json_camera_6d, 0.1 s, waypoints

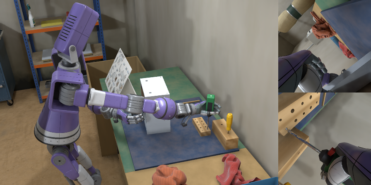R 437 111 1758, 93 21 -29, 35 -41 84, 0, tips 15 46 120, 21 58 120, 4 47 123, -13 61 122. L 12 134 1826, 97 -23 0, -12 -48 87, 46, tips 15 -16 124, 21 -77 125, 4 -78 125, -12 -77 122. Base. Camera 1999, -6 -87 -49
{"right": {"position": [0.437, 0.111, 1.758], "rotation": [-0.061, 0.889, 0.454, 0.351, -0.407, 0.843], "gripper": 0.000, "thumb": [0.015, 0.046, 0.120], "index": [0.021, 0.058, 0.120], "middle": [0.004, 0.047, 0.123], "ring": [-0.013, 0.061, 0.122]}, "left": {"position": [0.012, 0.134, 1.826], "rotation": [0.198, 0.848, 0.491, -0.115, -0.477, 0.871], "gripper": 0.046, "thumb": [0.015, -0.016, 0.124], "index": [0.021, -0.077, 0.125], "middle": [0.004, -0.078, 0.125], "ring": [-0.012, -0.077, 0.122]}, "base": [0.000, 0.000, 0.000]}

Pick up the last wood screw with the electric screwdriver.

{"right": {"position": [0.437, 0.115, 1.761], "rotation": [-0.058, 0.889, 0.453, 0.350, -0.407, 0.844], "gripper": 0.000, "thumb": [0.018, 0.081, 0.096], "index": [0.020, 0.053, 0.119], "middle": [0.005, 0.036, 0.116], "ring": [-0.013, 0.061, 0.122]}, "left": {"position": [0.011, 0.134, 1.826], "rotation": [0.200, 0.849, 0.489, -0.117, -0.475, 0.872], "gripper": 0.046, "thumb": [0.015, -0.016, 0.124], "index": [0.021, -0.077, 0.125], "middle": [0.004, -0.077, 0.125], "ring": [-0.012, -0.078, 0.122]}, "base": [0.000, 0.000, 0.001]}
